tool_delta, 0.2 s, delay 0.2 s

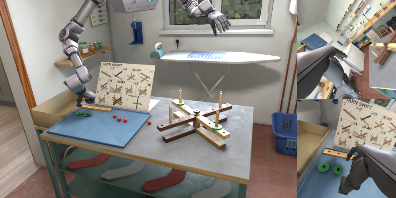R -427 594 1303, -29 95 15, 60 6 80, 32, tips 15 14 110, 24 79 112, 5 43 74, -11 40 66, -27 38 59. L 413 255 1497, 27 91 -33, -9 36 93, 96, tips 15 12 123, 26 -105 124, 5 -106 125, -16 -106 122, -40 -102 103. Base. Camera 691, -3 41 91, 100 7 0

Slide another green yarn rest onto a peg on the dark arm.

R508525554499502501501t500500500i500500500m500500500r500500500l500500500 L500500500500500500500 B500500500
